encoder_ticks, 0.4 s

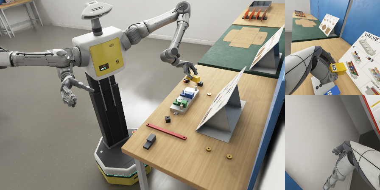R joints -53 114 68 144 -152 70 -11, 529 -324 434, 85 42 -31, 48 -86 17, 104, tips 9 -10 133, 25 112 135, 7 113 135, -11 113 131. L joints 96 88 -120 138 -144 85 14, 475 440 172, 69 -2 -72, 8 -99 11, 26, tips 15 -29 134, 26 -71 135, 7 -73 135, -11 -47 60. Torso joints 810. Base. Camera 1334 -508 935, -70 43 -57, 58 81 -11
1446,3349,2821,3687,318,2848,1920,104,9,-10,133,25,112,135,7,113,135,-11,113,131,3140,3048,685,3619,412,3020,2207,26,15,-29,134,26,-71,135,7,-73,135,-11,-47,60,810,0,0,2048

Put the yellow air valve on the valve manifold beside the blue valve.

1447,3347,2822,3688,319,2848,1919,104,9,-10,133,25,112,135,7,113,135,-11,113,131,2987,2887,721,3543,453,3124,2435,11,15,-56,125,24,-59,131,7,-60,130,-11,-46,60,810,0,0,2048
